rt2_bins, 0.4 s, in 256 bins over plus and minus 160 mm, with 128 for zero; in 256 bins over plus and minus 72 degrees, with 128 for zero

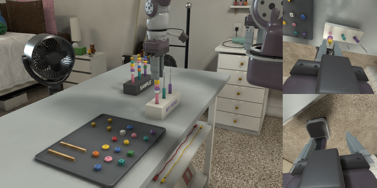R 314 -270 997, 0 0 -100, 0 -100 0, 94. L 449 166 939, -1 0 -100, 31 -95 0, 22. Base. Camera -163 826 1206, 68 -65 -35, -69 -72 -1

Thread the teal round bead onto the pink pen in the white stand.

0 128 128 128 128 128 128 0 103 166 140 128 128 128 182 128 128 128
